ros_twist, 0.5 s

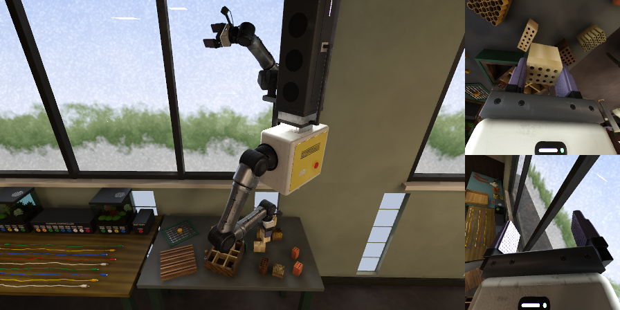R 400 175 1212, 90 44 -1, 36 -72 59, 94. L 61 90 199, 0 0 -100, -93 37 0, 50. Base. Camera -566 891 1189, 67 -59 -44, -66 -75 0

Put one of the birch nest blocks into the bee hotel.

right_twist: {linear: {x: 0.000, y: 0.000, z: 0.000}, angular: {x: 0.00, y: 0.00, z: 0.00}}
right_gripper: {position: 0.094}
left_twist: {linear: {x: 0.123, y: 0.119, z: -0.004}, angular: {x: 0.00, y: 0.00, z: -0.72}}
left_gripper: {position: 0.040}
cmd_vel: {linear: {x: 0.000, y: 0.000}, angular: {z: 0.000}}
